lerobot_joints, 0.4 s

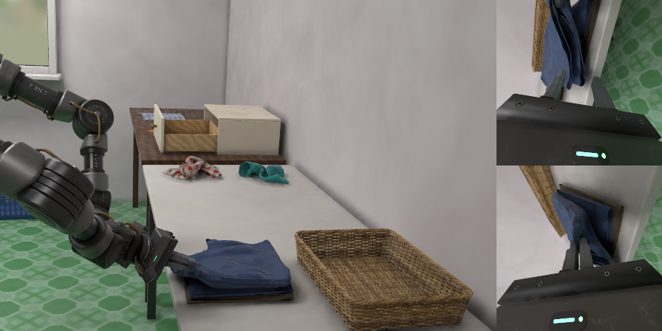R joints 65 21 -121 83 27 -47 6, 661 -88 88, 86 28 -42, -44 0 -90, 5. L joints 69 6 -146 82 31 -61 -153, 604 35 41, 86 -28 -43, -45 0 -89, 49. Torso joints 801. Base. Camera 508 -1363 666, 21 95 -24, 98 -20 6
{"right_j1.pos": 64.6, "right_j2.pos": 21.4, "right_j3.pos": -121.4, "right_j4.pos": 83.5, "right_j5.pos": 26.8, "right_j6.pos": -46.7, "right_j7.pos": 5.7, "right_grip.pos": 4, "left_j1.pos": 69.4, "left_j2.pos": 5.5, "left_j3.pos": -146.2, "left_j4.pos": 81.6, "left_j5.pos": 31.0, "left_j6.pos": -60.8, "left_j7.pos": -152.9, "left_grip.pos": 45, "t1.pos": 800.9, "forward.pos": 0.0, "left.pos": 0.0, "turn_left.pos": 0.0}

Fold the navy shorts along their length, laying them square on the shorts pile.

{"right_j1.pos": 64.6, "right_j2.pos": 21.4, "right_j3.pos": -121.4, "right_j4.pos": 83.4, "right_j5.pos": 26.9, "right_j6.pos": -46.7, "right_j7.pos": 5.7, "right_grip.pos": 4, "left_j1.pos": 69.1, "left_j2.pos": 4.9, "left_j3.pos": -145.4, "left_j4.pos": 80.1, "left_j5.pos": 29.7, "left_j6.pos": -60.6, "left_j7.pos": -152.7, "left_grip.pos": 45, "t1.pos": 800.9, "forward.pos": 0.1, "left.pos": 0.0, "turn_left.pos": 0.0}
